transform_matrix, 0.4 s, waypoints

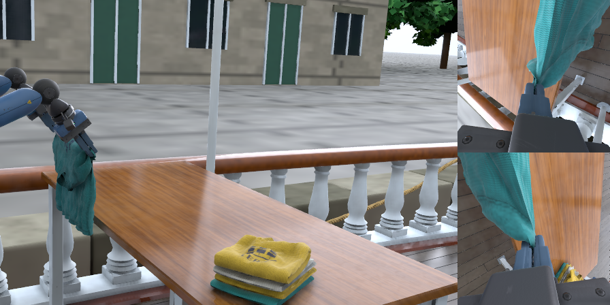R 475 -220 258, 59 0 -80, 80 -1 59, 6. L 480 214 258, 59 -1 -81, -81 1 -59, 2. Base. Camera -79 -1856 612, 53 82 -20, 85 -53 6
right matrix: 0.009 0.804 0.595 0.475 1.000 -0.007 -0.005 -0.220 0.000 0.595 -0.804 0.258; gripper: 0.006
left matrix: -0.015 -0.808 0.589 0.480 -1.000 0.009 -0.013 0.214 0.005 -0.589 -0.808 0.258; gripper: 0.002
base: 0.000 0.000 0.000

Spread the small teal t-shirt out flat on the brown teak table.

right matrix: 0.010 0.811 0.585 0.474 1.000 -0.008 -0.006 -0.219 0.000 0.585 -0.811 0.249; gripper: 0.007
left matrix: -0.013 -0.810 0.586 0.479 -1.000 0.010 -0.009 0.214 0.001 -0.586 -0.810 0.249; gripper: 0.000
